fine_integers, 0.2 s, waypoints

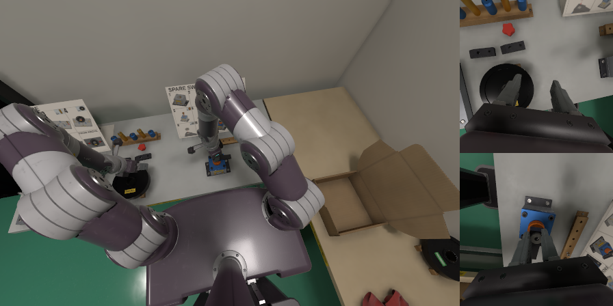R 381 -15 142, 1 -4 -100, 95 32 0, 22. L 395 335 172, 36 -14 -92, -35 -94 1, 60. Base. Camera 5 -11 900, 45 -9 -89, -20 -98 0
38111,-1547,14164,18175,25191,-407,2236,39458,33490,17209,29593,-5374,5923,6043,0,0,0

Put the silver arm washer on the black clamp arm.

38095,-1585,14116,18174,25194,-409,0,39488,33485,17198,29602,-5375,5920,6043,3,-22,0
